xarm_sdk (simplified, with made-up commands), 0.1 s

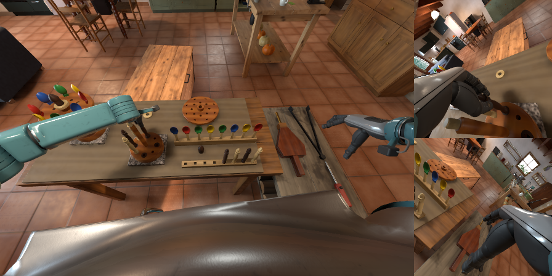R 295 -469 266, 0 0 -100, 100 0 0, 96, tips 15 -12 123, 21 106 124, 4 106 125. L 527 235 176, 4 1 -100, -86 -50 -4, 13, tips 15 -31 124, 22 -59 126, 4 -59 125. Base. Camera 103 -9 681, 52 -7 -85, -13 -99 0
right.set_servo_cartesian([295.1, -468.8, 266.4, -180.0, 0.0, 90.0])
right.set_gripper_position(850)
right.move_thumb(15.0, -12.0, 123.1)
right.move_index(21.2, 105.6, 124.3)
right.move_middle(4.1, 106.3, 125.3)
left.set_servo_cartesian([527.1, 235.0, 176.2, -177.5, -0.7, -59.7])
left.set_gripper_position(115)
left.move_thumb(15.2, -30.6, 124.1)
left.move_index(21.7, -58.6, 125.9)
left.move_middle(3.7, -58.6, 125.2)
base.move(0.0, 0.0, 0.0)

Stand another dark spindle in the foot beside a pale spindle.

left.set_servo_cartesian([527.1, 235.0, 189.2, -177.5, -0.7, -59.7])
left.set_gripper_position(136)
left.move_thumb(15.2, -29.6, 124.1)
left.move_index(21.7, -60.6, 125.9)
left.move_middle(3.7, -60.1, 125.2)
